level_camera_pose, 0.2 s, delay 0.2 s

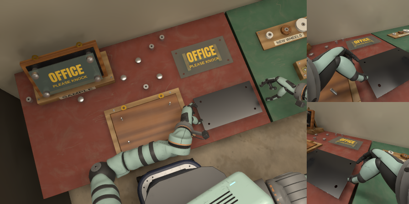R 456 1086 303, -61 77 -20, -31 0 95, 30, tips 13 8 105, 13 66 105, 5 36 62. L 187 1086 216, 61 77 20, 31 0 -95, 30, tips 13 -8 104, 13 -66 105, 5 -36 62. Base. Camera 1163, 1 97 23, 100 -2 0
R614771326439577480469500595030t500500500i500500500m500500500 L547771304561577520531500405030t500500500i500500500m500500500 B500500500

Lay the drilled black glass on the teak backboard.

R614776326439577480469500595029t500502500i500501500 L547776304561577520531500405028t500498500i500499500
